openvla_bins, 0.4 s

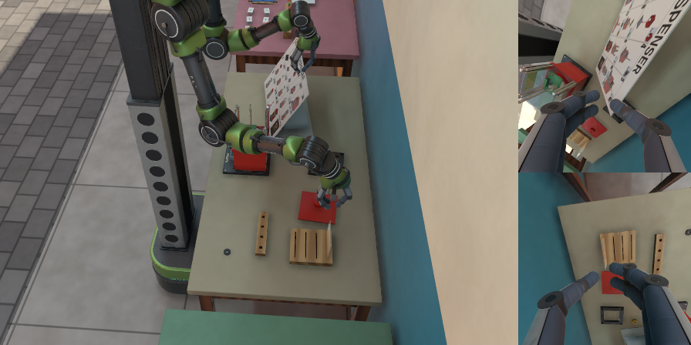R 232 96 1593, 4 68 74, -100 -4 9, 14, tips 0 -16 145, 12 15 146, -12 15 146. L 165 -413 2007, -21 77 61, 88 -12 46, 14, tips 0 16 145, 12 -15 146, -12 -15 146. Base. Camera 1538, 0 -68 -74

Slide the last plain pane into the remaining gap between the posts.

131 175 183 128 126 127 29 128 128 128 128 128 128 128 128 128 128 128 128 128 128 128 28 128 128 128 128 128 128 128 128 128 128 128 128
